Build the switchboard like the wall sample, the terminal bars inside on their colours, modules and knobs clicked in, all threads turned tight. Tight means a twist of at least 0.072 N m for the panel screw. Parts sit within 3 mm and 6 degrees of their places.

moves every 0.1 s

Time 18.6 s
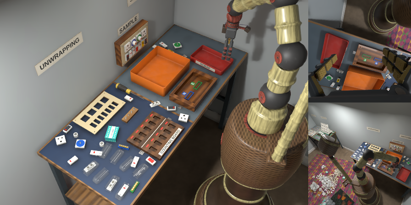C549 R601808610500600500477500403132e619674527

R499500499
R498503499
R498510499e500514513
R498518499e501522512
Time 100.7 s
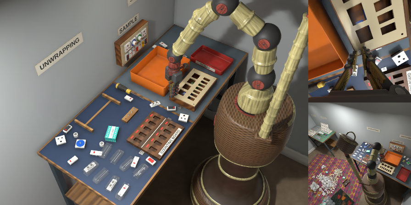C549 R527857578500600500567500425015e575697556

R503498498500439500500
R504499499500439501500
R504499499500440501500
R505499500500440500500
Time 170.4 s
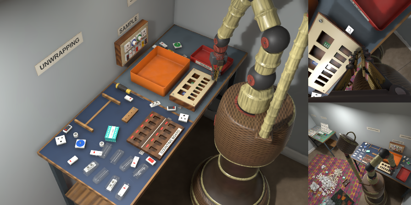C549 R591857610500600500599500514008e608692572

R500499498500513500500
R500499498500526500500
R499499499500542500500
R498499499500554500500
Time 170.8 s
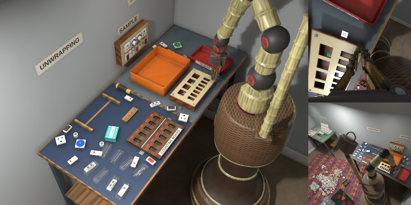C549 R590857610500600500596500472007e608692572

R498499499500560500500
R498499500500561500500
R498498501500561501500
R499498501500561500500
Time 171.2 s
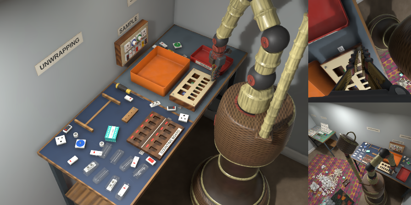C549 R589857610500600500543500410007e607692572

R499498501500561500500
R500498502500562500500
R500498502500562501500
R501498502500561500500
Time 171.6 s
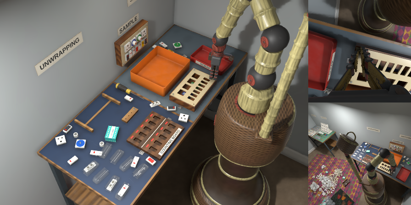C549 R589857612500600500461500408007e607692573

R501498502500561500500
R502498501501561500500
R502498501501562500500
R503498501500561500500
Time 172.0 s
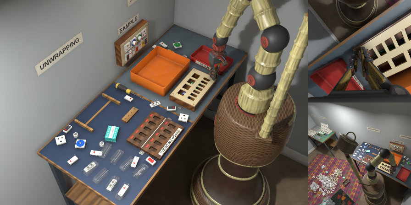C549 R590857612501600500405501469007e607693574

R503498500500561501500
R503498500501561500500
R503498499501562500500
R503498498500561500500
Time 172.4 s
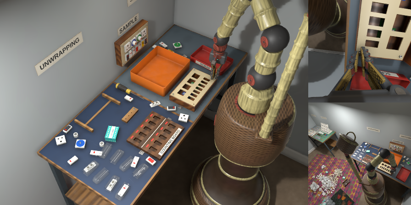C549 R591857612500600500414501550007e608693574

R503498498500561501500
R503498497500561500500
R502498497501562500500
R502498497500561500500
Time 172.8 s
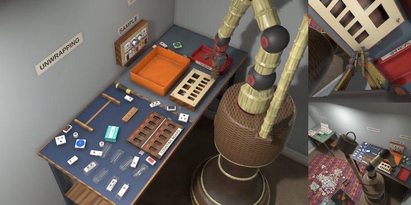C549 R592857611500600500481500598007e609692574

R501498497500561500500
R501498496500561500500
R500498496500561500500
R500498497500558500500
